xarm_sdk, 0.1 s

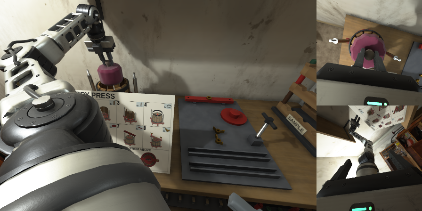R 169 61 273, -25 96 11, -50 -3 -86, 110. L 229 754 287, 19 24 -95, 79 -61 0, 26. Base. Head 57 38. Camera 87 74 522, 43 66 -61, 84 -54 0
right.set_servo_cartesian([168.8, 61.1, 273.4, -82.9, 29.6, 18.0])
right.set_gripper_position(850)
left.set_servo_cartesian([228.9, 753.6, 287.4, 179.8, -17.7, 52.5])
left.set_gripper_position(199)
base.move(0.0, 0.0, 0.0)
head.move(57.2, 37.9)

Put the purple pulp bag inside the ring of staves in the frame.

right.set_servo_cartesian([168.4, 60.3, 273.4, -82.8, 29.6, 18.0])
left.set_servo_cartesian([228.7, 752.5, 264.2, 179.8, -17.7, 52.5])
left.set_gripper_position(160)
